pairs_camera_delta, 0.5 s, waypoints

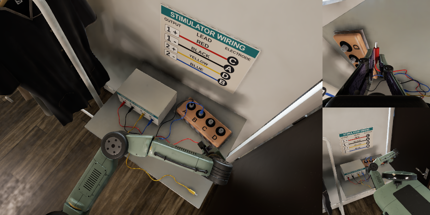R 204 196 932, 4 -6 100, -81 58 7, 11. Base. Camera 1020, 0 -43 -90

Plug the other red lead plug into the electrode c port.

position x=-17 y=-66 z=+3 rotation rx=+26.5 ry=+6.4 rz=+20.3 grip=-11 | base forward=+0 left=+0 turn_left=+0.0
